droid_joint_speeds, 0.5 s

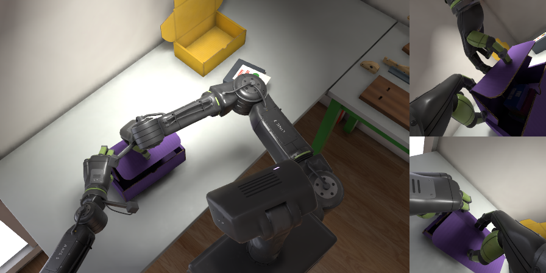R joints 97 12 -83 96 64 -98 75, 489 13 178, -7 -14 -99, 100 4 -8, 53, tips 15 13 124, 24 81 125, 6 81 125, -10 40 66, -21 39 59. L joints 78 59 -90 120 13 -25 68, 527 100 141, 51 -36 -78, -60 51 -62, 39, tips 14 -17 124, 24 -73 126, 6 -70 125, -10 -41 64, -21 -39 59. Torso joints 281. Base. Camera -94 256 1234, 40 -34 -85, -64 -77 0

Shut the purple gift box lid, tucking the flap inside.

[0.02, 0.02, -0.06, 0.07, -0.03, 0.04, 0.07, 0.44, 0.000, 0.000, 0.000, 0.000, 0.000, 0.000, 0.000, 0.000, 0.000, 0.000, 0.000, 0.000, 0.000, 0.000, 0.000, -0.10, 0.31, -0.04, 0.12, 0.01, 0.19, -0.05, 0.54, -0.001, 0.002, 0.002, 0.000, -0.012, 0.001, 0.000, -0.013, 0.000, 0.000, 0.000, 0.002, 0.000, 0.000, 0.000, -0.002, 0.000, 0.000, 0.000]
